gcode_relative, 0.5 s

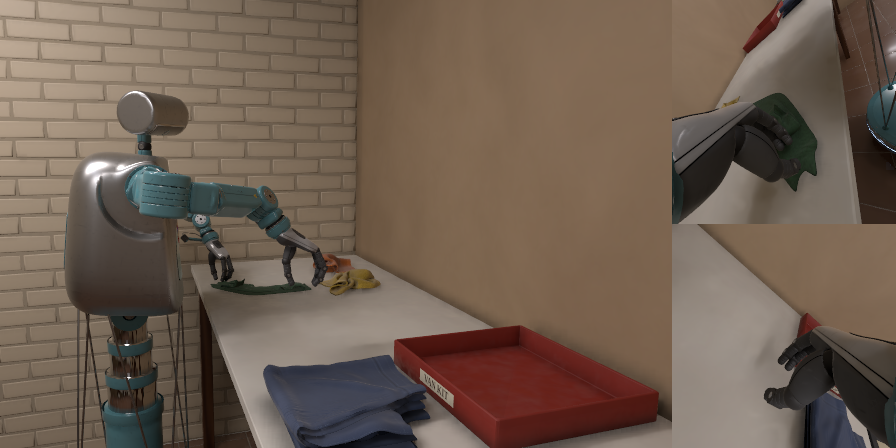R 399 -395 183, 0 0 -100, 98 -21 0, 42, tips 16 19 124, 21 75 125, 4 75 125. L 326 344 31, 0 0 -100, -56 83 0, 25, tips 15 -27 124, 21 -65 125, 4 -67 125. Base. Camera -40 -1695 520, 37 92 -14, 93 -37 1

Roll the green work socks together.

T1 G91 G1 X0.0 Y0.0 Z0.0 A0.0 B0.0 C0.0 S42.0
T2 G91 G1 X0.0 Y-0.3 Z-5.8 A0.0 B0.0 C0.0 S30.4
T2 M100 (thumb) 0.0 3.3 1.1
T2 M100 (index) 0.0 -3.0 0.7
T2 M100 (middle) 0.0 -2.5 0.2
